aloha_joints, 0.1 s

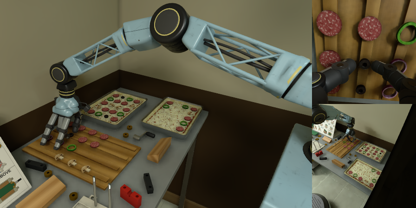R joints 5 74 28 53 -31 58 -85, 942 119 919, 0 2 -100, -28 96 2, 26, tips 0 -27 176, 30 118 163, 0 23 177, -30 123 158. Torso joints 668. Camera 175 573 1515, 51 -72 -46, -79 -61 8
[0.079, 1.298, 0.491, 0.931, -0.538, 1.020, -1.490, 0.17, 0.000, -0.027, 0.176, 0.030, 0.118, 0.163, 0.000, 0.023, 0.177, -0.030, 0.123, 0.158, 0.668]

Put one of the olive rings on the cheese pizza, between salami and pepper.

[0.079, 1.300, 0.490, 0.932, -0.539, 1.015, -1.491, 0.18, 0.000, -0.026, 0.176, 0.030, 0.125, 0.157, 0.000, 0.025, 0.178, -0.030, 0.125, 0.157, 0.668]
